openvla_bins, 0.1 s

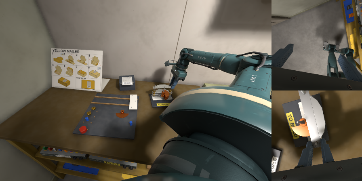R 239 -32 701, -20 79 58, -4 -60 80, 20. L -559 203 -36, 0 80 60, 67 -45 59, 110. Base. Head -48 37. Camera 499, 0 -80 -60

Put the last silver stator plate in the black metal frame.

128 130 129 128 128 128 23 128 128 128 128 128 128 255 128 128 128 128 128
